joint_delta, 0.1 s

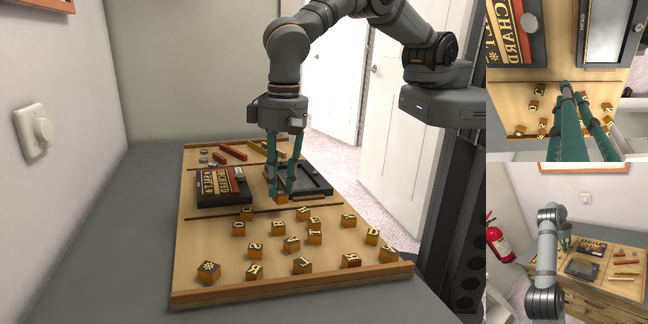R joints -48 12 56 65 -18 66 51, 559 407 876, 4 3 -100, -54 -84 -4, 31. Torso joints 754. Base. Camera 568 1026 1182, 10 -92 -37, -99 -10 -3

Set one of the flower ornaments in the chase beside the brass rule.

R435618395705534386542497 B500500500
